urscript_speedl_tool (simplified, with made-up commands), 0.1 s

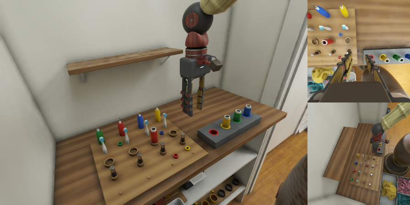R 125 278 469, 2 100 0, 87 -1 50, 43. Base. Camera 432, -3 47 88, 100 7 0

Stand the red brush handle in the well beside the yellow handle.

speedl(in_tool([0.070, -0.218, 0.033, 0.00, 0.00, 0.00]), a=5)
rq_move(171)
set_base([0.000, 0.000, 0.00])
